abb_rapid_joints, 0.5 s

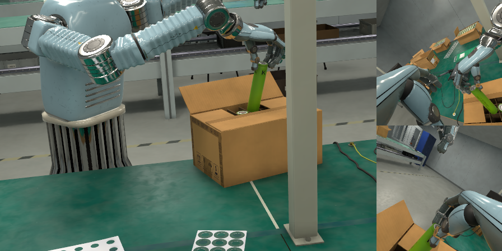R joints 84 34 -45 72 99 -62 -16, 608 116 278, -14 16 -98, 37 92 10, 26, tips 16 69 127, 25 112 128, 6 113 128, -11 106 123, -28 109 106. L joints 89 84 -31 124 81 -96 60, 491 197 425, 0 0 -100, -100 0 0, 108, tips 16 -23 126, 25 -155 127, 6 -155 127, -11 -156 122, -28 -156 103. Torso joints 318. Camera 1467 -1260 631, -60 74 -30, 79 61 -7
T_ROB_R: MoveAbsJ [84.2,33.8,-44.7,71.9,99.0,-61.7,-16.5], vmax, fine, tool0;
T_ROB_R: g_MoveTo 26.3;
T_ROB_R: Set_thumb [16.1,69.5,127.4];
T_ROB_R: Set_index [25.1,111.9,127.8];
T_ROB_R: Set_middle [6.5,112.6,127.8];
T_ROB_R: Set_ring [-11.2,106.2,122.6];
T_ROB_R: Set_little [-28.0,108.9,106.4];
T_ROB_L: MoveAbsJ [89.2,83.8,-31.1,124.2,81.5,-96.4,60.3], vmax, fine, tool0;
T_ROB_L: g_MoveTo 108.0;
T_ROB_L: Set_thumb [16.1,-22.9,126.4];
T_ROB_L: Set_index [24.9,-155.2,127.3];
T_ROB_L: Set_middle [6.5,-155.1,127.3];
T_ROB_L: Set_ring [-11.3,-155.9,122.4];
T_ROB_L: Set_little [-27.9,-155.7,103.1];
Set_torso [317.9];

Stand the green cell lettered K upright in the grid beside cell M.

T_ROB_R: MoveAbsJ [78.3,38.6,-43.7,84.3,94.4,-54.9,-14.3], vmax, fine, tool0;
T_ROB_R: g_MoveTo 11.2;
T_ROB_R: Set_thumb [18.1,80.5,125.4];
T_ROB_R: Set_index [24.1,103.4,126.2];
T_ROB_R: Set_middle [6.4,106.7,126.6];
T_ROB_R: Set_ring [-11.2,106.0,122.6];
T_ROB_R: Set_little [-27.9,108.7,106.4];
T_ROB_L: MoveAbsJ [89.1,83.8,-31.1,124.1,81.5,-96.3,60.2], vmax, fine, tool0;
